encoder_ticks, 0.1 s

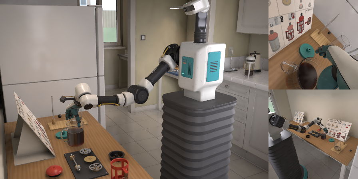R joints 47 -2 51 -39 -94 82, 600 -312 133, 0 0 -100, 10 -100 0, 96, tips 15 -22 117, 21 116 118, 4 117 119, -12 117 116, -28 111 98. Torso joints 442. Base. Camera 1051 1027 686, -52 -82 -26, -85 53 1
2586,2021,2625,1609,980,2982,96,15,-22,117,21,116,118,4,117,119,-12,117,116,-28,111,98,442,0,0,2048

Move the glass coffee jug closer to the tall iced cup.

2575,2020,2590,1606,1018,3013,96,15,-16,119,21,113,119,4,116,119,-12,116,117,-28,112,96,442,0,0,2048
